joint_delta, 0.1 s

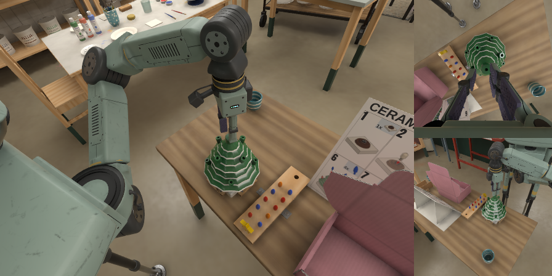R joints -42 116 55 115 50 106 140, 525 -149 233, -1 -1 -100, 73 69 -1, 28. Torso joints 563. Base. Camera 217 -320 650, 49 40 -78, 51 -85 -11

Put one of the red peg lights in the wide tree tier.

R532525508519481470371491 T499 B500500500
